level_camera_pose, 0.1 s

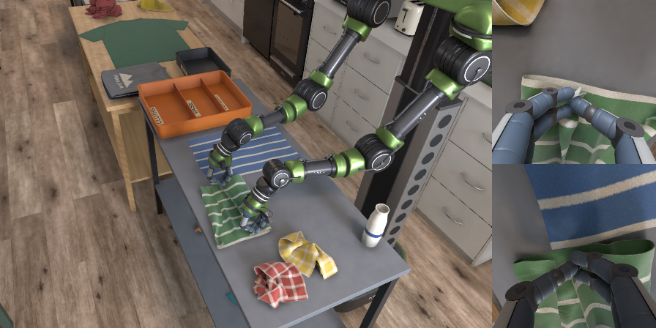R -44 1058 1109, 0 100 0, 94 0 35, 0, tips 0 -5 142, 12 5 145, -12 6 145. L 80 1057 885, 0 100 0, -85 0 -52, 0, tips 0 4 141, 12 -8 145, -12 -8 144. Base. Camera 1083, 4 65 76, 100 -5 0
R489764527500600500594500535000t500500500i500500500m500500500 L520764471500600500415500448000t500500500i500500500m500500500 B500500500

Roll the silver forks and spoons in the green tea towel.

R489764527500600500594500535018t500484504i500514502m500513502 L519764471500600500415500448010t500512505i500492502m500492502
